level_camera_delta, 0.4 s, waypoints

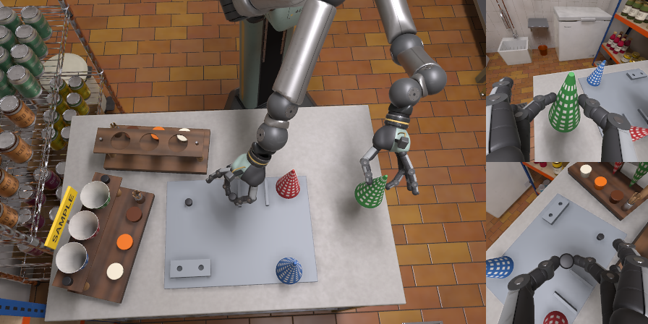R -21 1071 348, -42 82 -39, -68 0 73, 18, tips 0 -19 144, 23 77 145, 0 16 146, -23 78 145. L 364 992 362, -21 54 -82, -97 -1 24, 32, tips 0 26 145, 23 -87 141, 0 -24 147, -23 -86 140. Base. Camera 1255, 0 92 39, 100 -1 0

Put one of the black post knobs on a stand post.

R470485559501551500485t500512495i500501500m500482492r500501500 L500500500500500500485t500495499m500507498r500499500 B500500500
